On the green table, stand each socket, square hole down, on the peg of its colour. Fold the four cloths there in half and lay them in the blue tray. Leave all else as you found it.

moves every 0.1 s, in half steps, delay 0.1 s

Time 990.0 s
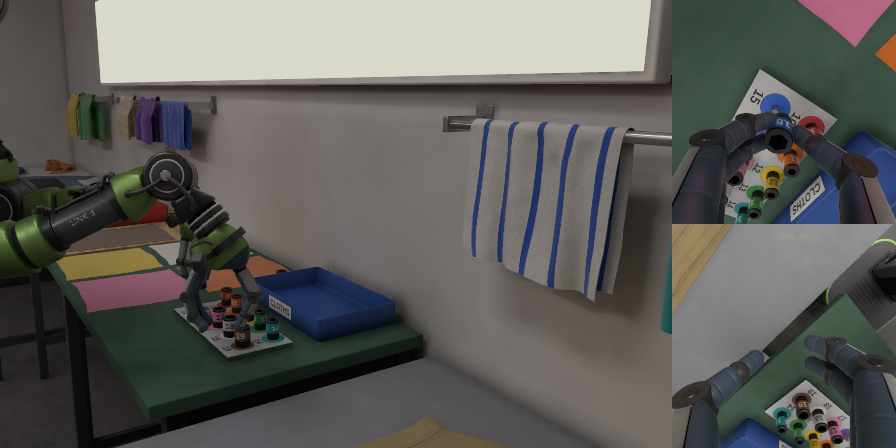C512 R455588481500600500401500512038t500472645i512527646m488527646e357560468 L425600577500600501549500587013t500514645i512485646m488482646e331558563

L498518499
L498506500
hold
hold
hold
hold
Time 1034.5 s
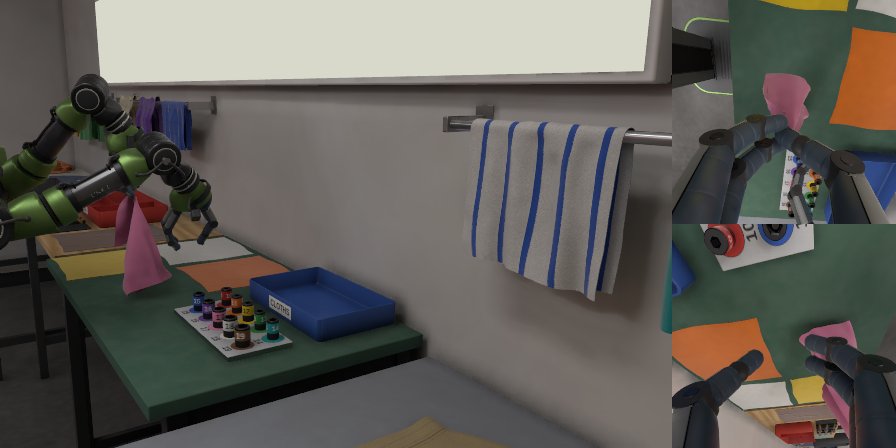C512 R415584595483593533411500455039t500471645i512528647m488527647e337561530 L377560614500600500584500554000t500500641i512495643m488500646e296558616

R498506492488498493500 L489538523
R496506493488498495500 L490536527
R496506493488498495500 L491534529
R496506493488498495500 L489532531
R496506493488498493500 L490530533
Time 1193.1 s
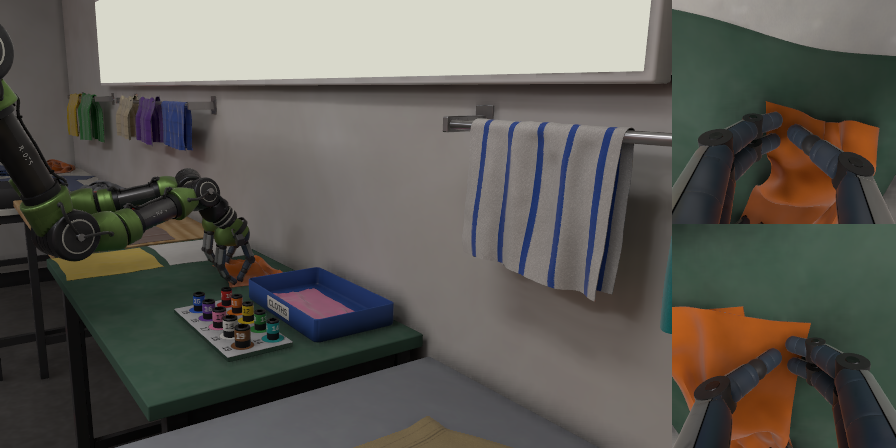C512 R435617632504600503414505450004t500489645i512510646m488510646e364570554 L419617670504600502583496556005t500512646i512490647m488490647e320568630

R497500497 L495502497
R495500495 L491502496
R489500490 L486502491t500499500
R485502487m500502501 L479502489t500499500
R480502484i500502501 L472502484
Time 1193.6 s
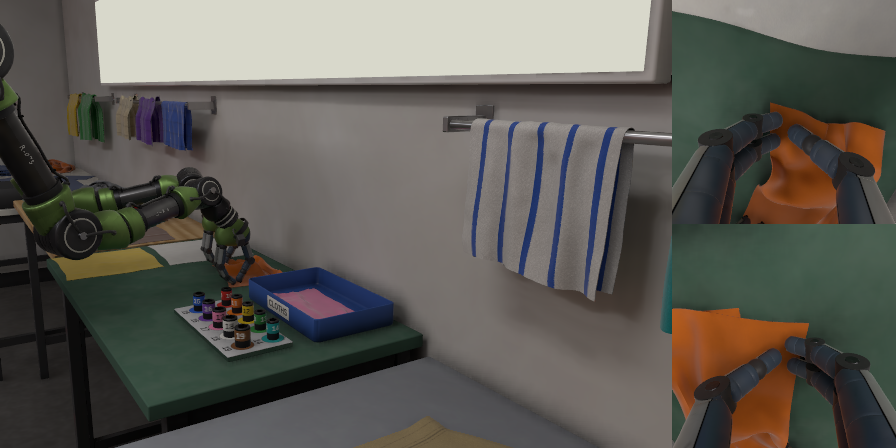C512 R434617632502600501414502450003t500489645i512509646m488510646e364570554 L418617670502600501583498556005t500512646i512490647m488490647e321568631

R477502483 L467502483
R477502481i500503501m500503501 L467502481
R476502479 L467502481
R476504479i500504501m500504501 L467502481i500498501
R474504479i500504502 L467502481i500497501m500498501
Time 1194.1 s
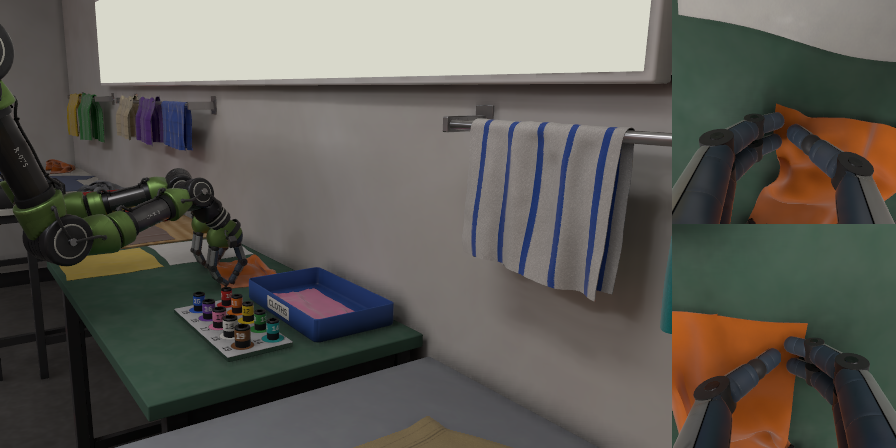C512 R430617628502600501414503450003t500489645i512509646m488509646e361572550 L412617666502600501583498556003t500512646i512492646m488491646e314571628

R474504479t500499501i500504502m500504502 L467502481m500497501
R474504479i500505502m500504502 L465504484i500496501
R474504479 L465504484m500496501
R474506477t500502499 L465502482i500495502
R474506477 L465504482
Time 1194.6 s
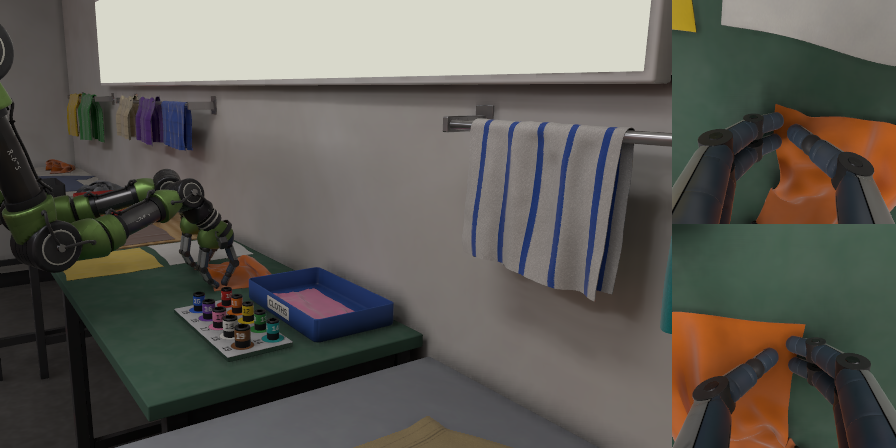C512 R425617624503600502414503450008t500486647i512511647m488511647e357574546 L404617662502600501583498556004t500512646i512491646m488491646e308574625

R474506477t500503499 L465504482m500496502
R474504477t500503499 L465504482
R474504479 L465502482i500495502m500496502
R476504479t500501500i500505502 L465502482m500495502
R476504479t500499500m500505502 L465504482i500494502
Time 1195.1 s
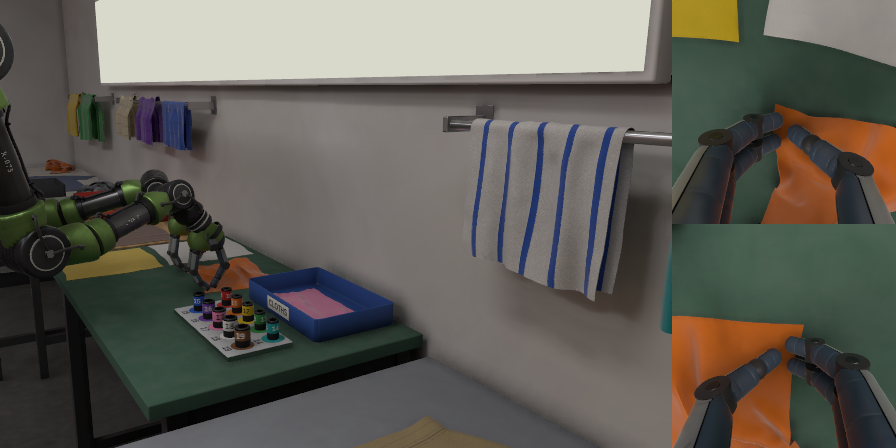C512 R420617620503600502414503450003t500489645i512509646m488509646e353576541 L397617659502600501583498556004t500512646i512491646m488491646e301576623

R474504477i500506502 L467504481
R474504479 L467504481m500495502
R477504481 L467502483m500494502
R479504482m500506502 L470502485
R484504485 L477504489i500494502m500494502
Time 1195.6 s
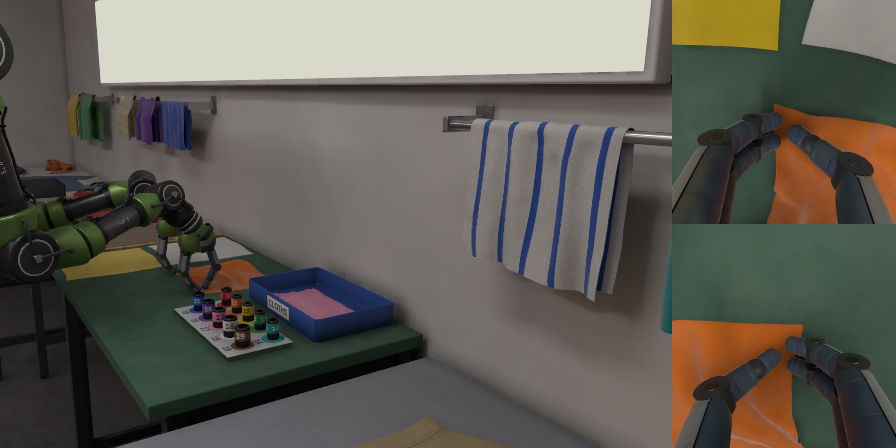C512 R415617616502600502413503450004t500488645i512510646m488509646e350577537 L390617655502600501583498556004t500512646i512490646m488490646e294577620

R487504491i500506503 L484504492
R492504494
Ri500507503
Rm500506502
Lm500494502
Ri500508503m500506503 Li500494503
hold
R495504495i500509503 L493504496
R492504494 L490504494
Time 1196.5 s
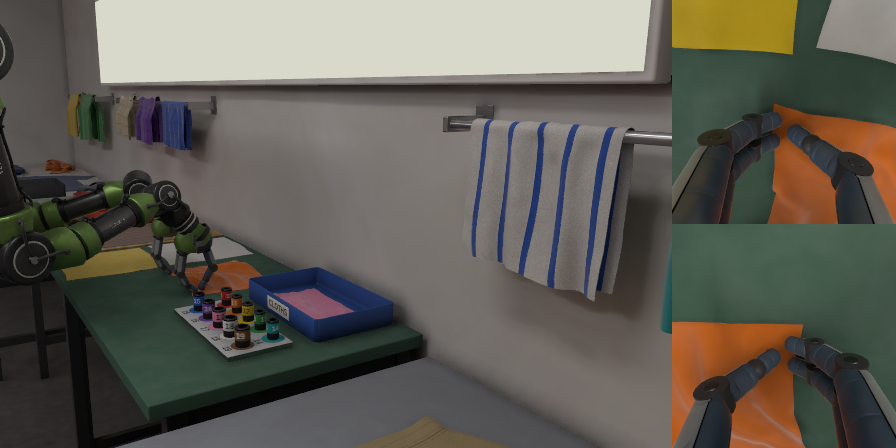C512 R414617615502600501414503450004t500488645i512509646m488510647e348577535 L388617654502600501583498556005t500512646i512490646m488490646e291577619

R487504489m500507502 L485502489
R482504486 L480502486
R477504481 L475504483
R473504480 L471504482m500496502
R472504478 L469504481
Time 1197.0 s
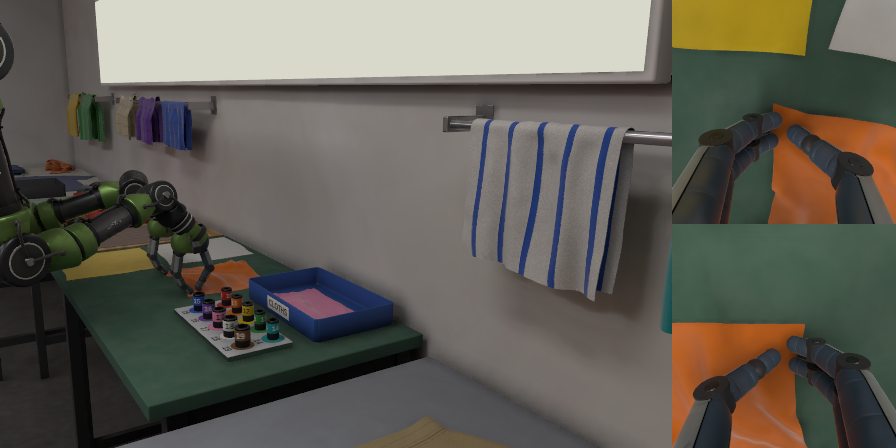C512 R412617613503600501414503450006t500488645i512511647m488511647e347578533 L386617652502600501583498556005t500511646i512490647m488488647e288578619

R473504480 L468504479i500493502m500497502
R473504480 L468504479
R473504480499500502500m500504501 L468504479
R472504478i500506502 L469504481m500496501
R472504478 L469504481
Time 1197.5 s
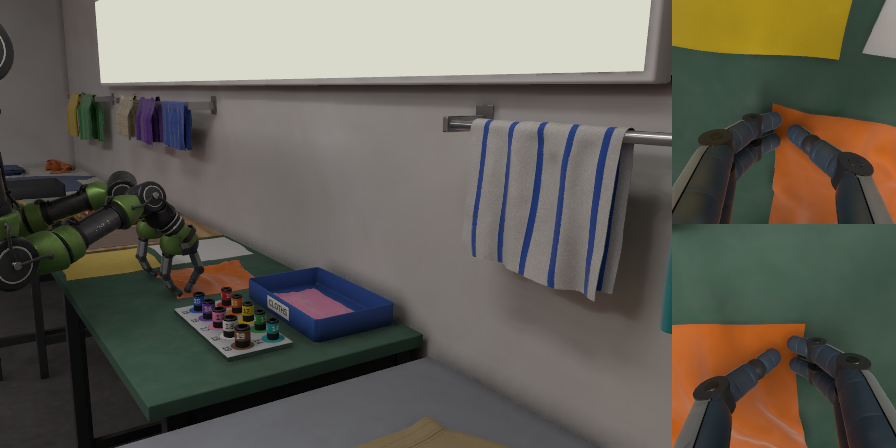C512 R406617609502600501414503450006t500488645i512511647m488512647e343578528 L379617648502600501583498556005t500511646i512489647m488490647e281578617

R474504477m500503501 L469502481m500495501
R474504477 L468502479
R473504480 L470502478
R473504480i500506501m500502501 L471504480i500494501
R473504480 L471504480m500497501
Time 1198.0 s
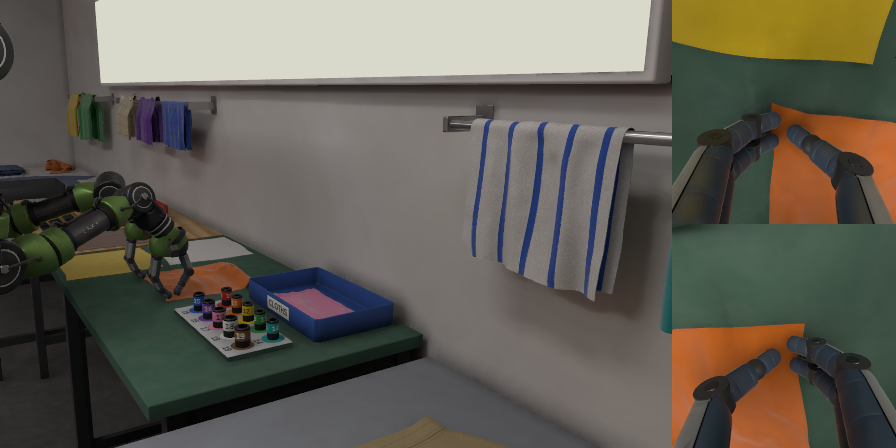C512 R401617605502600501414502450006t500488645i512511647m488512647e340578523 L374617645502600501583498556006t500511646i512489647m488488647e275578615

R472504478i500505501m500502501 L469502481m500497501
R472502478 L468502479i500496502
R474502479i500504502 L469504481500500502500m500497501
R475504481 L471504482
R477504483i500503502 L475502483i500496502
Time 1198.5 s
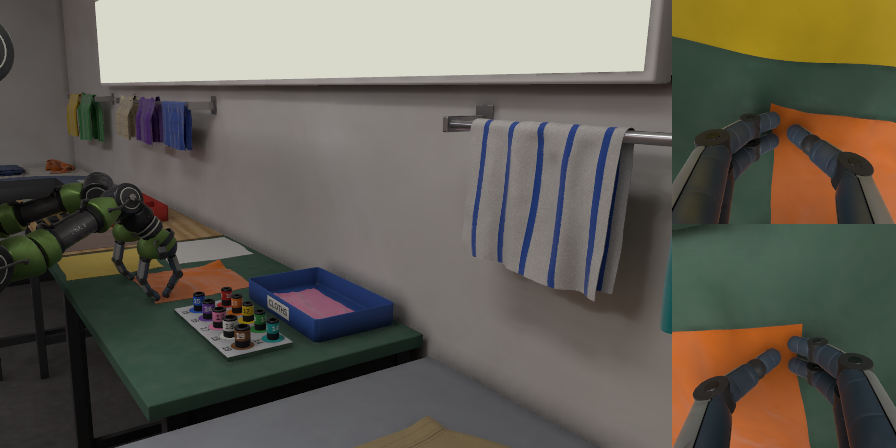C512 R395617600502600501414502450006t500488645i512512646m488511647e337578517 L367617640502600501583498556006t500511646i512488647m488489647e268577614

R482504486 L481502488i500496502
R489502490498502500500 L486504491m500497502
R492502494
hold
hold
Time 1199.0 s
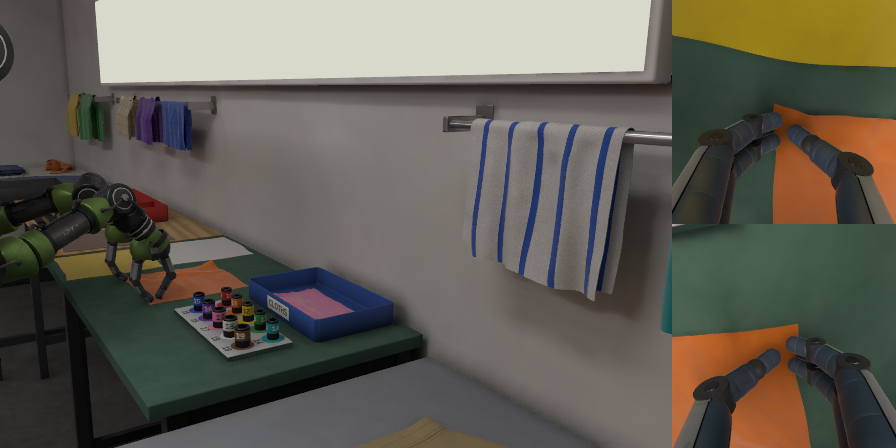C512 R392617598502600501413502450005t500488645i512510647m488510647e336578515 L364617638501600501583498556004t500511646i512490646m488490646e264577614

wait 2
R497496497t500491500i500515502m500513501 L495502497t500508500i500486502m500487502
R499486496t500485500i500524501m500522501 L495498497t500516500i500475501m500476501
R499468496500504502500i500524500m500522500 L498494499t500521500i500466499m500467499
R503452497500506502500i500511499m500508499 L498490499498500500500i500469498m500469498
R509436496500508502500i500498499m500498499 L500482500i500485498m500488499
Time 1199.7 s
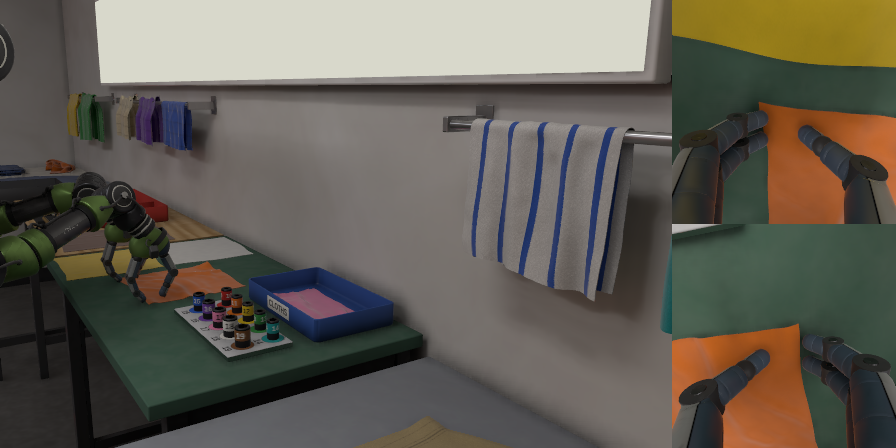C512 R392615597501600500413501451036t500476645i512530648m488528648e336578515 L363617638501600501583499556038t500526646i512470647m488471647e264577614

R517430494499508502500i500493499 L500478500i500504500m500504500
R534438488499510502500m500496500 L502478500500500502500i500511501m500509501
R552454485499512502500i500496500 L502480501i500510501m500508501
R568470482499512502500 L507480502m500504500
R573480480499512502500 L509482504498500500500
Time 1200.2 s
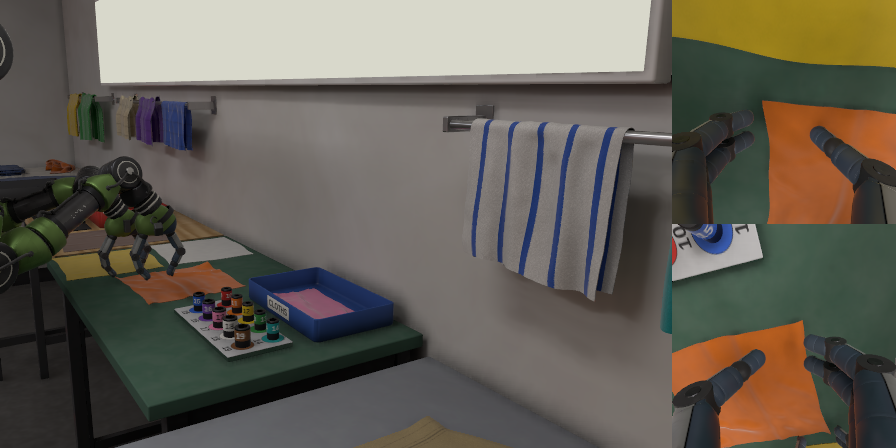C512 R398601596499600500409499458036t500473645i512527647m488526647e339578521 L364612638500600500583500556052t500534646i512464647m488465647e266577614

R575486480498512500500 L512484507
R575490480498512500500 L514486507
R575488480498512500500 L514488507
R575488480498510500500 L514490509
R575488480498510500500 L514492509
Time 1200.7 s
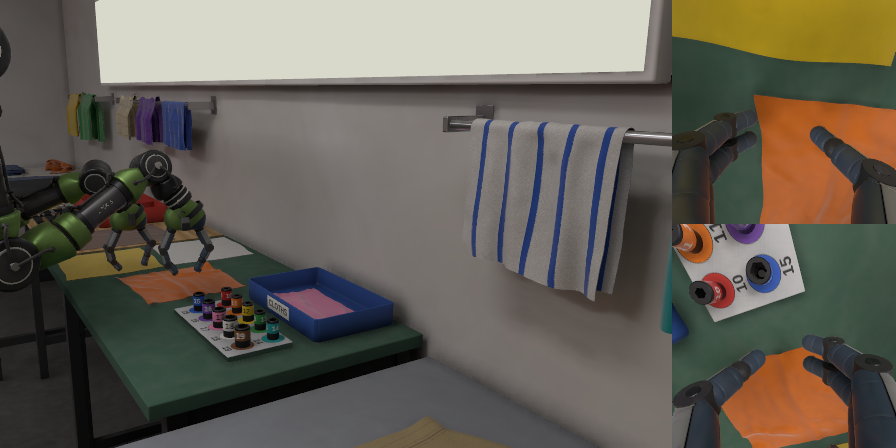C512 R414598592497600499406497465035t500473645i512525647m488526647e346578530 L366609639500600499583501556050t500534646i512467647m488467647e271578614

R575488480498512500500 L516492508
R575488480500512502500 L516492508
R576488482500512502500 L516492508
R575488480500510502500 L514494509
R575488480498510500500 L514494509
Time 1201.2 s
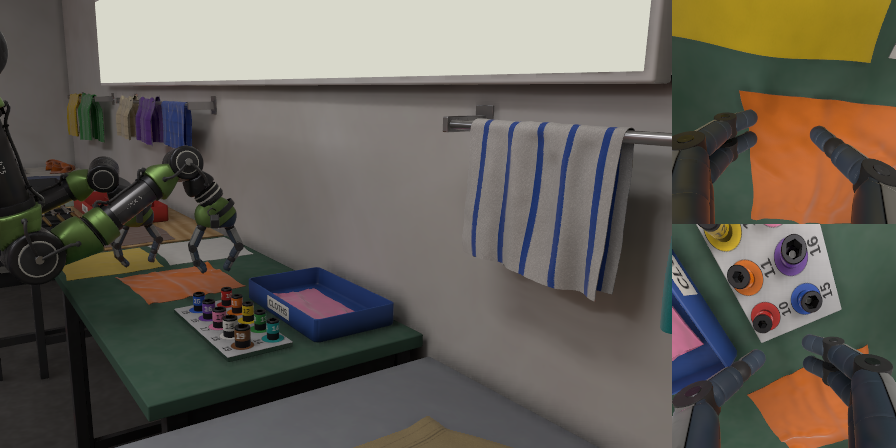C512 R431596588495600499404495474035t500473645i512525647m488526647e356576536 L370608641500600499583500556050t500534646i512467647m488467647e275578615

R575492478498510500500 L516492508
R574496476498510500500 L516492508
R574498474500510502500 L516494508
R574500472500508502500 L517494510
R573502470500508502500 L517492510
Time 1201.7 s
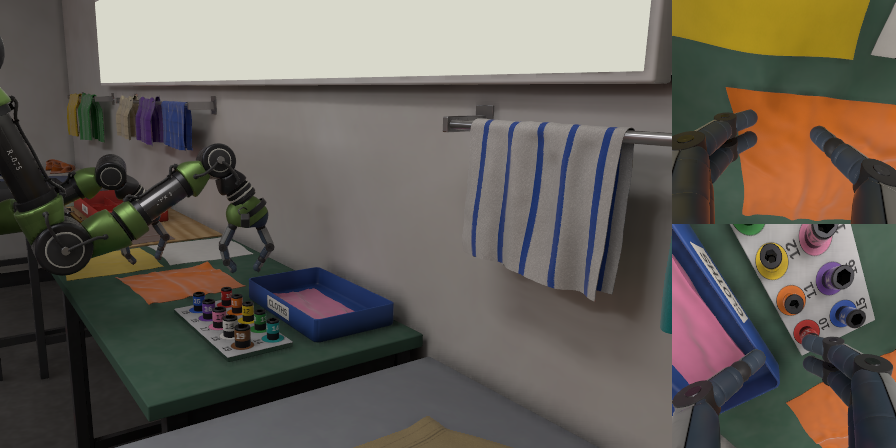C512 R449595583493600498402493482035t500473645i512525647m488526647e369572540 L374606644500600499583501556050t500534646i512467647m488467647e280578616

R571504471499508502500 L515492511
R571504471499508502500 L514492509
R574504472499508502500 L514494509
R574504472500508502500 L514494509
R574502472500508502500 L515492511
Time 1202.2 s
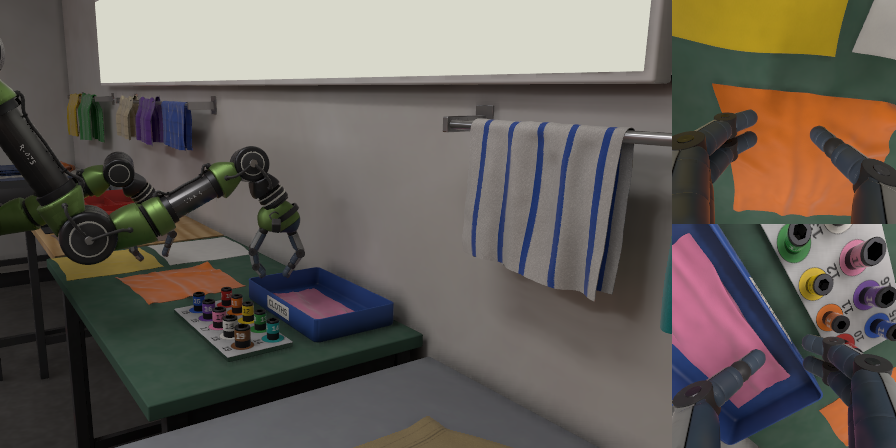C512 R467596576490599499401490489035t500473645i512525647m488526647e381567542 L378605646500600499583501556050t500534646i512467647m488467647e285578617

R571502471500508502500 L517492510
R571502471500508502500 L516492508
R571504471500508502500 L516494508
R571504471500508502500 L514492509
R570510473498506500500 L514494509
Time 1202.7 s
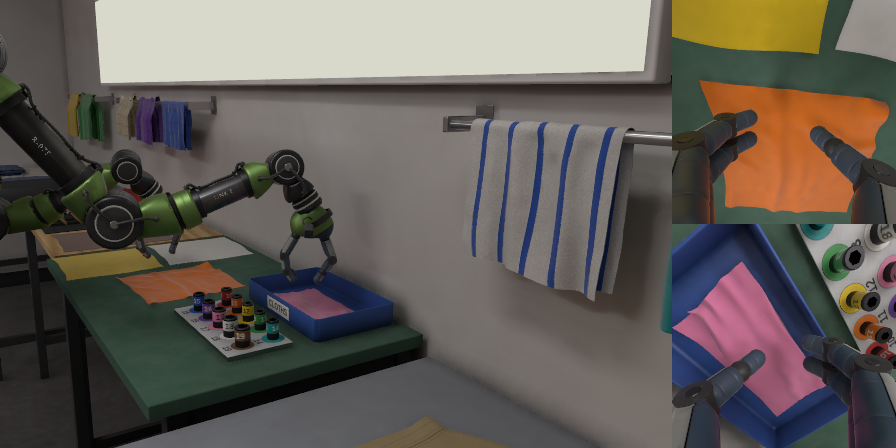C512 R484597570487599500401487495035t500473645i512525647m488526647e394559542 L383603648500600499583501556050t500534646i512467647m488467647e289578619

R566520476498506500500 L515492511
R552540485500504500500 L515492511
R537554493500504500500 L515492511
R520562499 L513494509
R509558502 L512494507
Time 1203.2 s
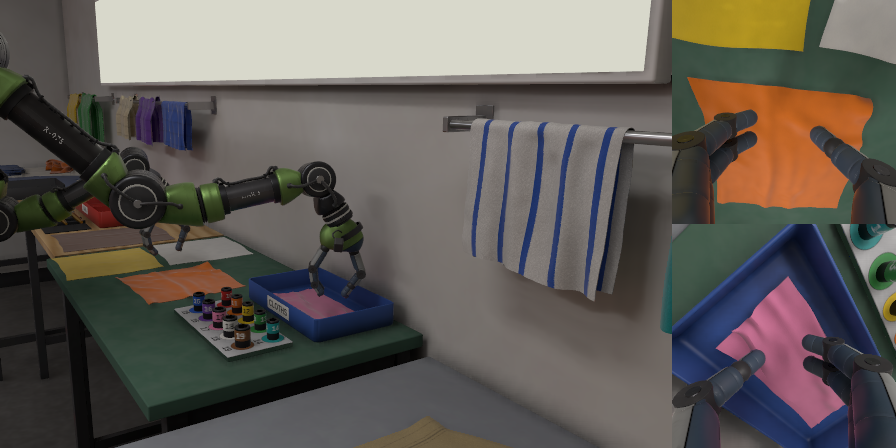C512 R498604565485599500401485499035t500473645i512525647m488526647e406550542 L386602651500600499583501556050t500534646i512467647m488467647e294577620

R503544503 L508496506
R501528504
R499512502 L500498502
hold
hold
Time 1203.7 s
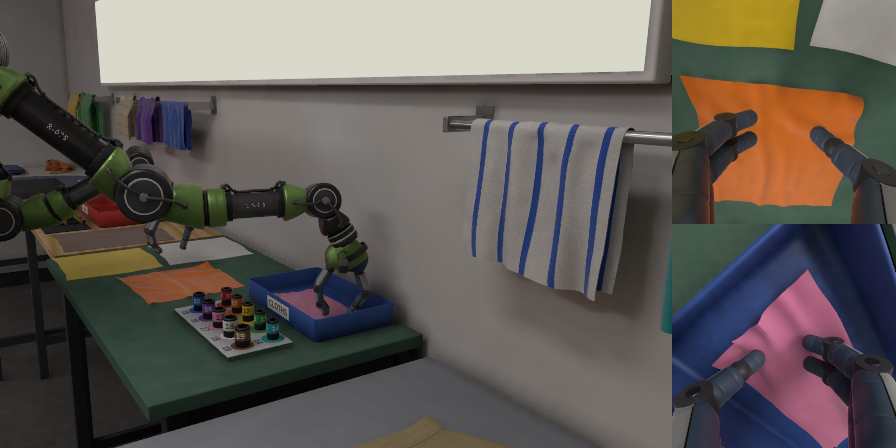C512 R500613566485599499401485500035t500473645i512525647m488526647e408548543 L389601652500600499583501556050t500534646i512467647m488467647e296577621

L498498500
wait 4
L497500503
hold
hold
hold
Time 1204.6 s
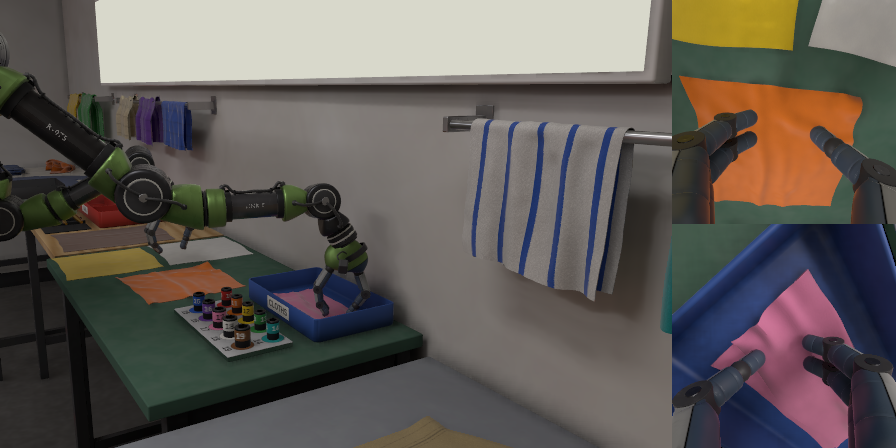C512 R500614566486599500401486500035t500473645i512525647m488526647e407548543 L389601652500600499583500556050t500534646i512467647m488467647e296577621

L498498499
R496500501
R494502499
R493504498
hold
R496500499
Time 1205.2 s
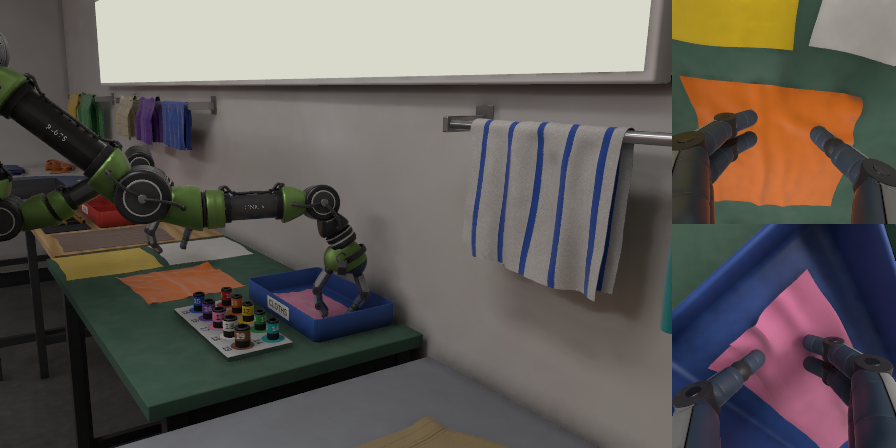C512 R500614566486599500401486500035t500473645i512525647m488526647e407548543 L389601652500600499583500556050t500534646i512467647m488467647e296577621

hold
R496500501
hold
R500500502
R503500503
R505500505t500500501
R508500506
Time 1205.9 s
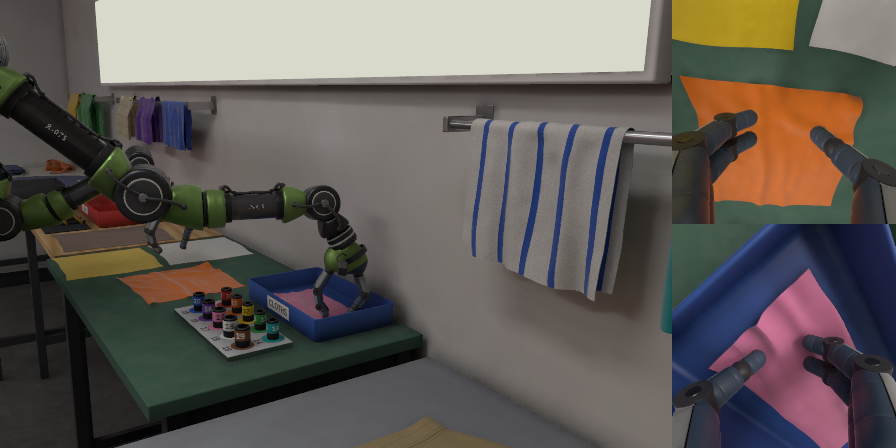C512 R500615566486599499401486500034t500474645i512525647m488526647e407548543 L389601652500600500583500556050t500534646i512467647m488467647e296577621

R510500508
R511500510t500497501
R511500510
R511500510t500495501
R513500509
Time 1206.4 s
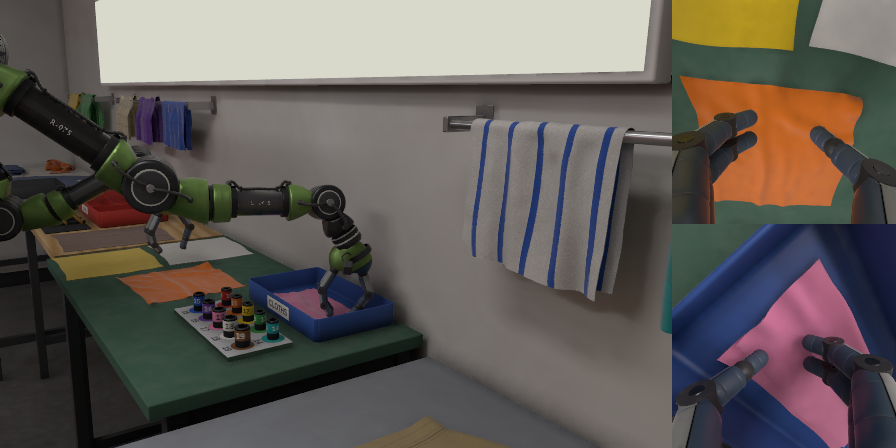C512 R503615568486599499401486500032t500476645i512525647m488526647e411544544 L389601652500600499583500556050t500534646i512467647m488467647e296577621

R510500508t500495501
R510502508t500494501
R505502505t500494501
R503500503t500493501
hold
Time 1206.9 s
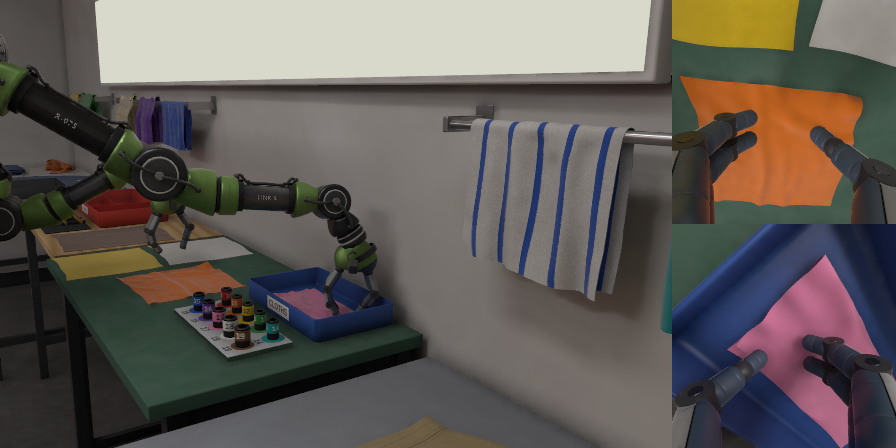C512 R505615569486599499401486500033t500476645i512525647m488526647e414538546 L389601652500600499583500556050t500534646i512467647m488467647e296577621

hold
Rt500493502
hold
Rt500489501i500504500m500504500
R496496499t500484501i500508500m500507500
R496486499t500484500i500507500m500507500
R496468499501498498500t500487500
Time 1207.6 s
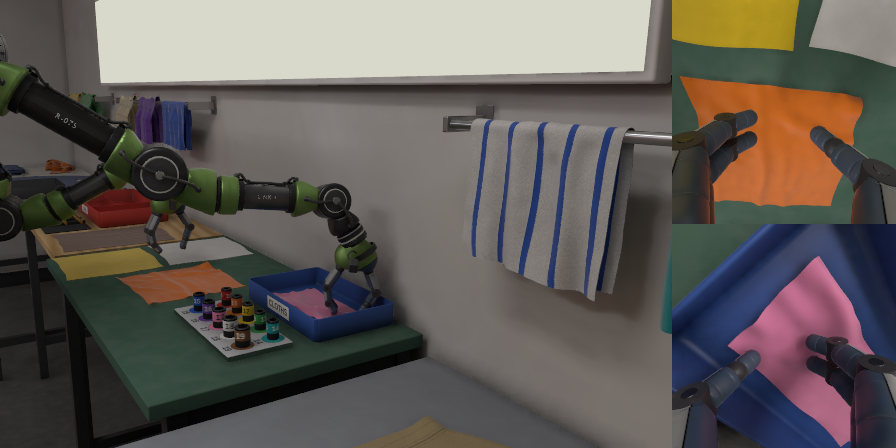C512 R505614569486599499401486500047t500466646i512530647m488530647e415538546 L389601652500600499583500556050t500534646i512467647m488467647e296577621

R496450499
R493432498501498496500t500503499i500497499m500497499
R487424499501498496500t500515498i500491498m500491498
R473428507501496496500t500505500i500501500m500501500
R455442517501492496500i500503501m500503501
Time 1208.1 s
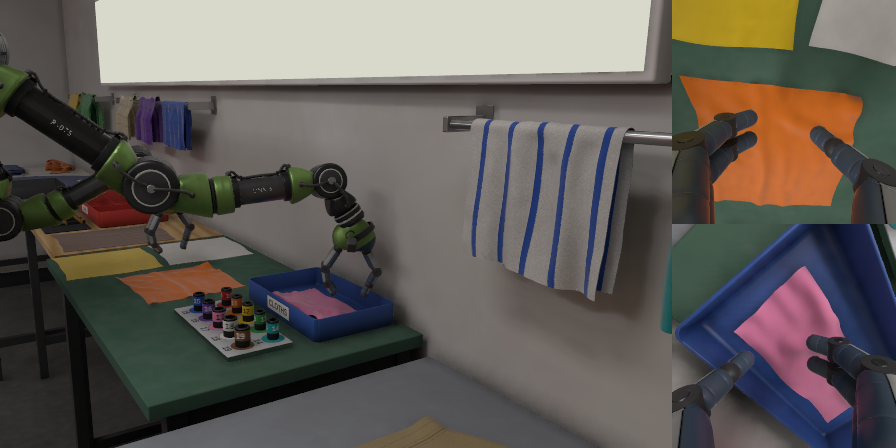C512 R504602569489599500401489498045t500465645i512528646m488528646e410544544 L389601652500600499583500556050t500534646i512467647m488467647e296577621

R440460525499490496500t500500501i500505501m500505501
R429478531499490496500
R425488532500490498500
R424494533501488498500
R424494533501488498500
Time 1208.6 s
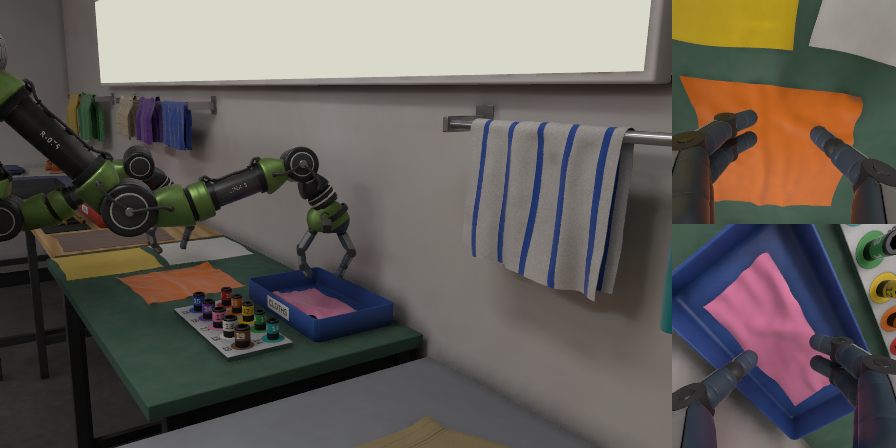C512 R491595575492600500401492491049t500466646i512533647m488533647e399555545 L389601652500600499583500556050t500534646i512467647m488467647e296577621

R424494533501490498500
R424494533500490498500
R424494533500490498500
R424494533499488496500
R425494532501488496500
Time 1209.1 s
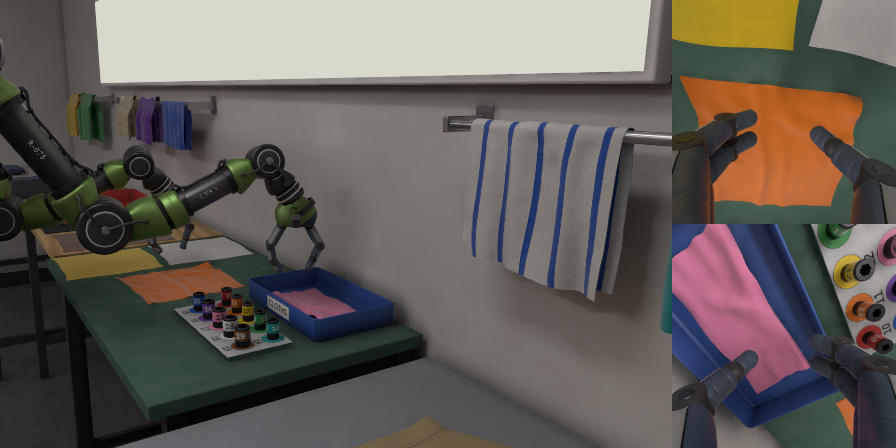C512 R474594583495600499402495482049t500466646i512533647m488533647e386564545 L389601652500600499583500556050t500534646i512467647m488467647e296577621

R425494532501490498500
R425494530501490498500
R423494531501490498500
R424494533501488498500
R425496532501488498500
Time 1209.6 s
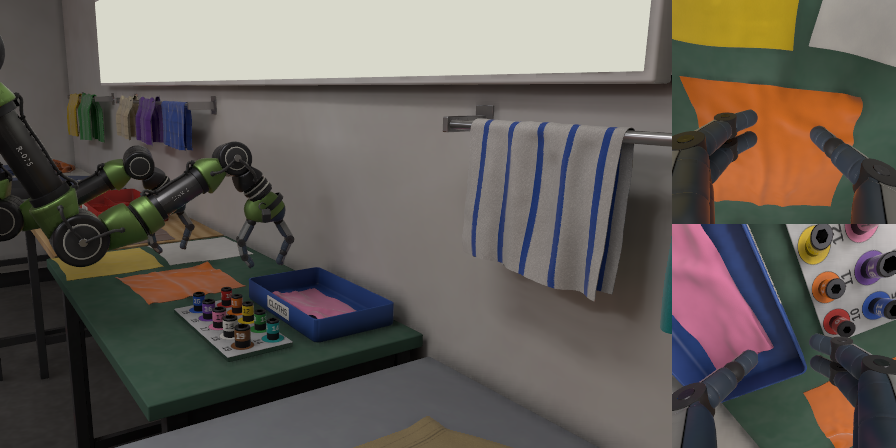C512 R457593590498600500403499474049t500466646i512533647m488533647e374570544 L389601652500600499583500556050t500534646i512467647m488467647e296577621

R426500534500488498500
R426506534500488500500
R428510536500486500500
R428516536500486500500
R431518537500486500500
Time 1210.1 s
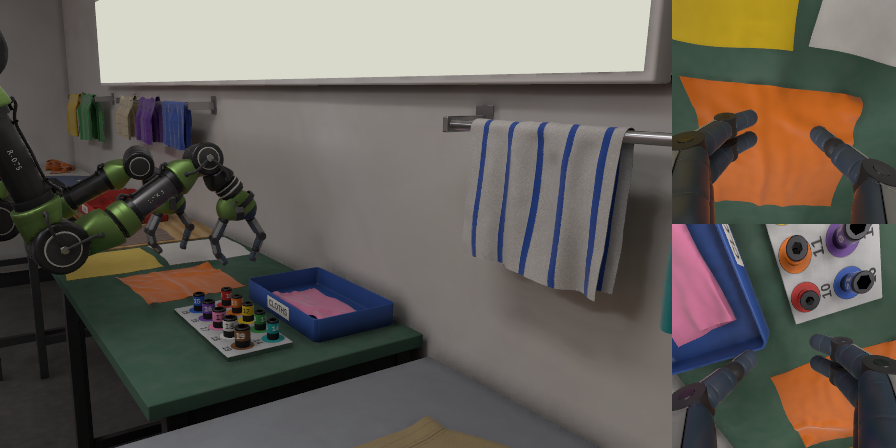C512 R441594598500600500407500464049t500466646i512533647m488533647e364573542 L389601652500600499583500556050t500534646i512467647m488467647e296577621

R431520537500486500500
R431518537502484500500
R431518537502484501500
R431518537500484502500
R436518534500486502500
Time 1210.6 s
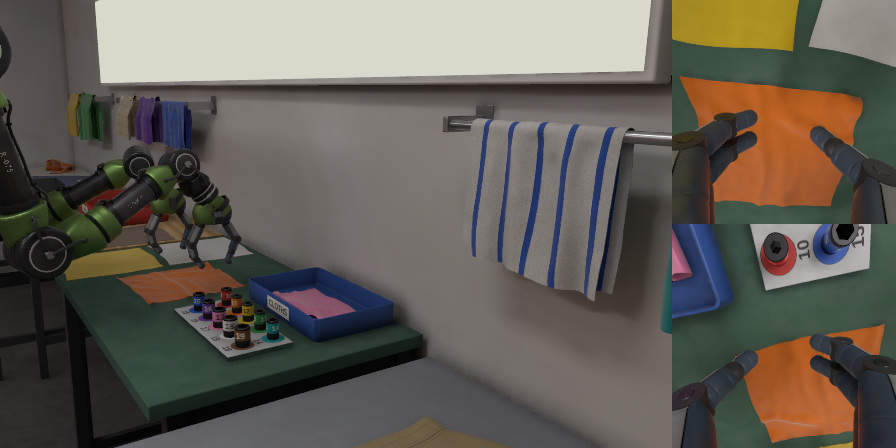C512 R425598607500600500411500453049t500466646i512533647m488533647e356576540 L389601652500600499583500556050t500534646i512467647m488467647e296577621

R443516530500488500500
R458512522500492500500
R473506515500494500500
hold
R494500501
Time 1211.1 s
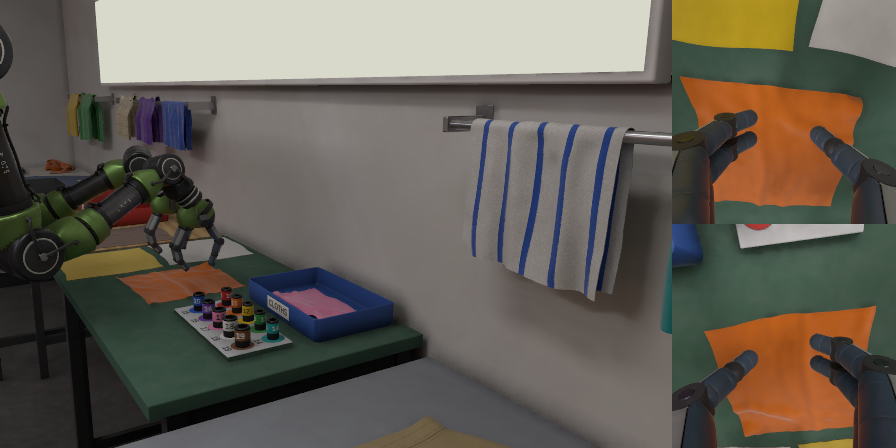C512 R415601612500600500415500447049t500466646i512533647m488533647e352576539 L389601652500600499583500556050t500534646i512467647m488467647e296577621

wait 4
R500500498
hold
hold
hold
R498502499 L498502499
R498506499 L498506499
R498512499 L498512499
R498518500 L496518499
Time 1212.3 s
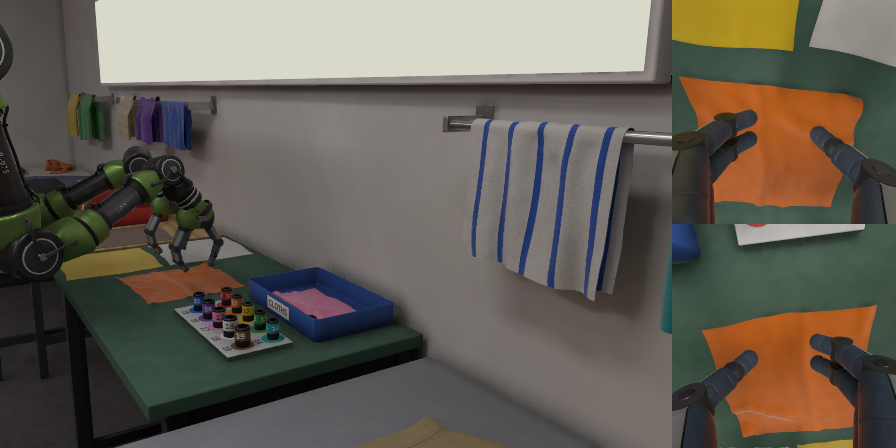C512 R415602612500600500415500447049t500466646i512533647m488533647e352576538 L388602652500600499583500556050t500534646i512467647m488467647e296577621

R496524501 L495526497
R496528499 L493530498
R496530499 L495532497
R496532499 L495532497
R496532501 L495532497502500500500
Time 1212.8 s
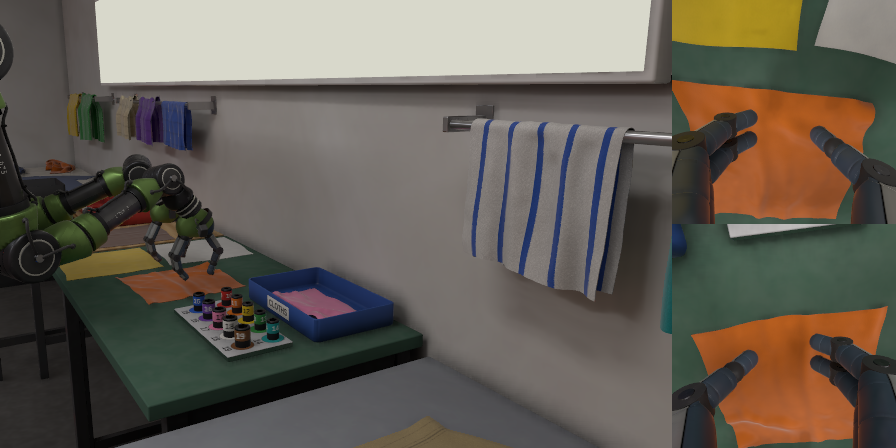C512 R415607613500600500415500447049t500466646i512533647m488533647e350577537 L388607652500600499583501556050t500534646i512467647m488467647e294577620

R496530501 L493530498
R496528501 L493528498
R496524499 L495526497
R498518499502498500500 L498518499
R498512499 L498512499
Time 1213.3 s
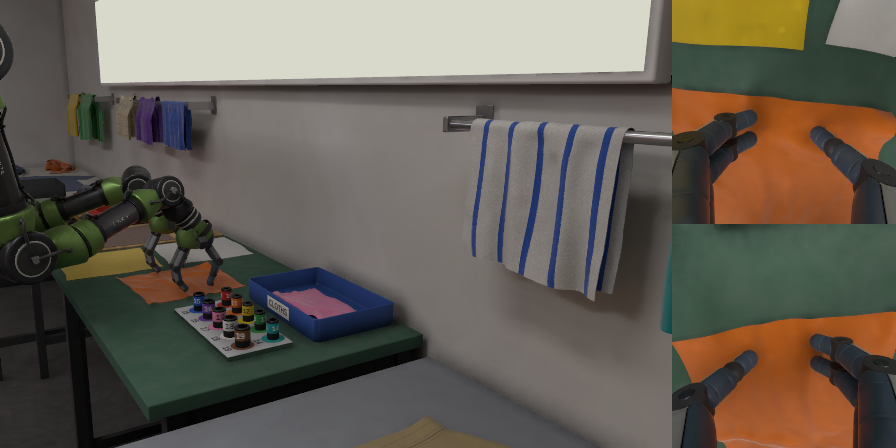C512 R414614613500600500415500447049t500466646i512533647m488533647e349577536 L387614652500600500583500556050t500534646i512467647m488467647e291577619

R500506500
hold
hold
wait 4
L500498498
hold
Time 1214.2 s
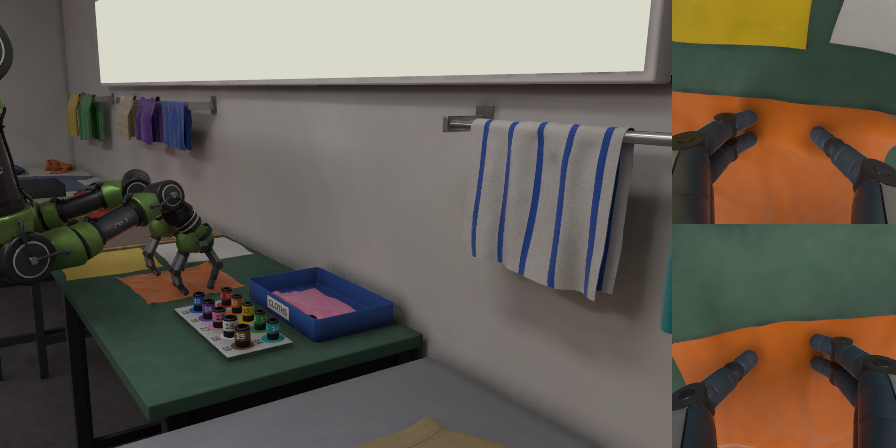C512 R414616613500600500416500446049t500466646i512533647m488533647e349577535 L387616651500600500583500556050t500534646i512467647m488467647e291578619

hold
R498500499 L500500498
R498502499 L500502498
R498504499 L500504498
R498504499 L498504499
R498504499 L498504499
R500506500 L498506499
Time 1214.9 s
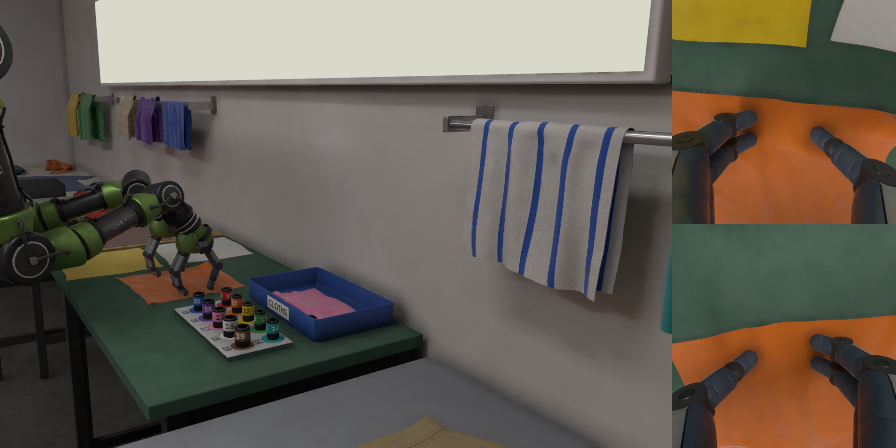C512 R414617613500600500416500446049t500466646i512532646m488533647e349577535 L387617651500600500583500556050t500534646i512467647m488467647e291578619

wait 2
Ri500501500
hold
R498504499t500499500
Ri500500501
R500504498t500508500i500492501m500492500 L500504500t500491500i500508500m500508500
R502504501t500512500i500489500m500488500 L500504502t500488500i500512500m500512500
